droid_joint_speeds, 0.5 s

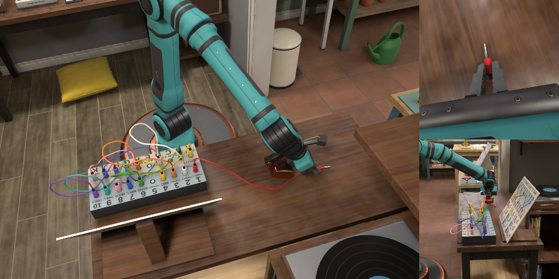R joints -44 3 117 42 47 97, 450 530 817, -12 58 -81, 98 19 0, 12. Camera 1148 280 1726, -67 -7 -74, -5 100 -6

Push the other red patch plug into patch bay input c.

[0.03, -0.06, -0.32, -0.48, 0.61, 0.02, 1.00]
